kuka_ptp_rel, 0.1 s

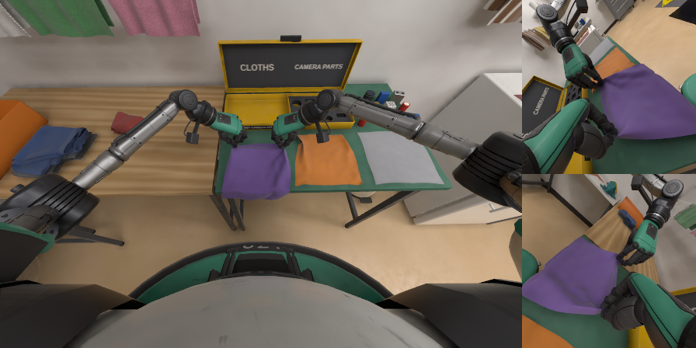R joints 62 41 -77 88 93 -51 -53, 491 -75 80, 10 0 -100, 8 100 1, 0, tips 14 37 125, 21 48 125, 4 48 125, -13 47 122, -27 49 109. L joints 41 35 -47 89 76 -66 -55, 495 94 81, 11 0 -99, -11 99 -1, 0, tips 11 -42 121, 22 -47 125, 4 -56 123, -13 -47 122, -28 -49 109. Torso joints 327. Base. Head 0 57. Camera 90 0 567, 50 0 -87, 0 -100 0

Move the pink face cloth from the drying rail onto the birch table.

R: PTP_REL {A1 -0.14, A2 -1.14, A3 0.25, A4 -2.17, A5 0.43, A6 -0.10, A7 -1.45}
L: PTP_REL {A1 0.61, A2 -1.08, A3 -0.11, A4 -2.27, A5 0.14, A6 0.10, A7 -1.26}
